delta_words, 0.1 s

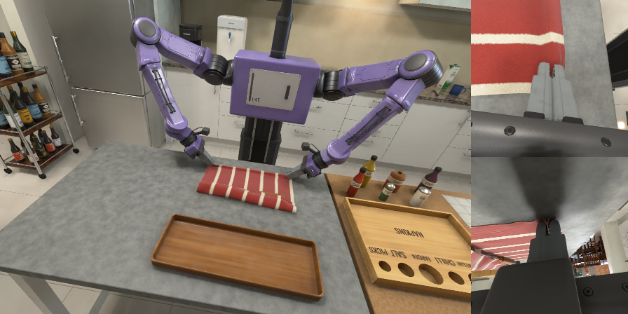R -51 564 770, 65 76 -2, 3 0 100, 2. L 281 564 727, -62 75 22, 33 0 94, 4. Base. Camera 584, 5 56 82, 100 -10 0

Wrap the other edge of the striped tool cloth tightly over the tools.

R left 2 up 2 near 6 tipaway 0 close 2 L up 2 near 6 tipaway 0 open 2
